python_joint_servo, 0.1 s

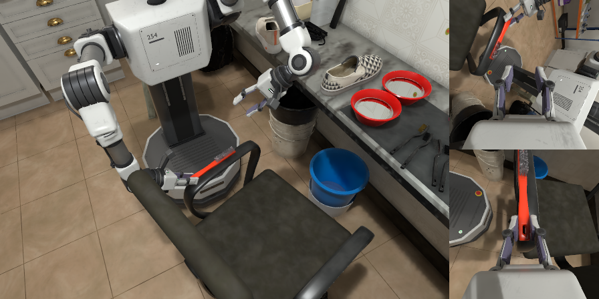R joints 110 9 102 73 -51 -7, 502 -129 681, -3 79 -61, 94 22 24, 20. L joints 138 -5 87 43 -81 124, 527 79 951, -37 -62 -69, -48 -51 71, 43. Torso joints 510. Camera 1134 -234 1576, -60 23 -77, 44 89 -8
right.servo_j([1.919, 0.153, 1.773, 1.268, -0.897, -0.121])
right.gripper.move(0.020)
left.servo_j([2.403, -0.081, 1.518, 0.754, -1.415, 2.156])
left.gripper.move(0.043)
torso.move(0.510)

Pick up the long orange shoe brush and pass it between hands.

right.servo_j([1.918, 0.149, 1.762, 1.270, -0.899, -0.122])
right.gripper.move(0.000)
left.servo_j([2.402, -0.080, 1.518, 0.753, -1.414, 2.157])
